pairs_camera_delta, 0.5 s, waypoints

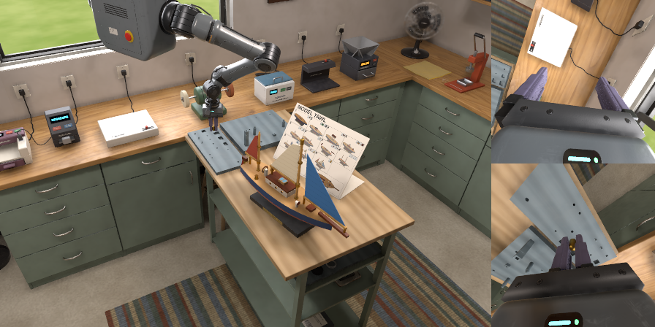R -155 -174 1994, -1 79 61, -100 1 -2, 14. L -632 -681 2169, -24 90 37, -66 -43 61, 94. Base. Camera 1237, 0 -79 -61

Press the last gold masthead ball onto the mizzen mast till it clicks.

R: position x=+107 y=+2 z=-165 rotation rx=-0.1 ry=-4.3 rz=-3.6 grip=-14 | L: position x=+0 y=+0 z=+0 rotation rx=+0.1 ry=+0.0 rz=+0.0 | base forward=+0 left=+0 turn_left=+0.0
